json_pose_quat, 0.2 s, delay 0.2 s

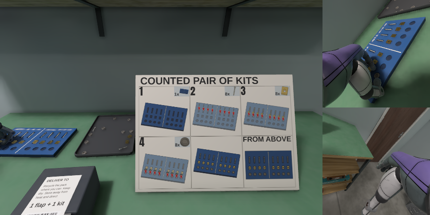R 332 -398 239, 18 0 -98, 98 0 18, 96, tips 15 -12 123, 21 106 124, 4 106 125, -13 107 122. L 85 741 12, 3 1 -100, -97 -25 -3, 13, tips 17 -27 106, 18 -66 107, 6 -43 72, -10 -41 64. Base. Head 45 27. Camera 194 65 369, 63 63 -45, 71 -71 0
{"right": {"position": [0.332, -0.398, 0.239], "rotation": [0.062, 0.703, 0.706, 0.062], "gripper": 0.096, "thumb": [0.015, -0.012, 0.123], "index": [0.021, 0.106, 0.124], "middle": [0.004, 0.106, 0.125], "ring": [-0.013, 0.107, 0.122]}, "left": {"position": [0.085, 0.741, 0.012], "rotation": [0.014, -0.792, 0.611, -0.010], "gripper": 0.013, "thumb": [0.017, -0.027, 0.106], "index": [0.018, -0.066, 0.107], "middle": [0.006, -0.043, 0.072], "ring": [-0.010, -0.041, 0.064]}, "base": [0.000, 0.000, 0.000], "head": [0.787, 0.463]}

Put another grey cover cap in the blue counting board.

{"left": {"position": [0.085, 0.741, 0.017], "index": [0.017, -0.067, 0.107], "middle": [0.006, -0.044, 0.074], "ring": [-0.010, -0.040, 0.066]}}
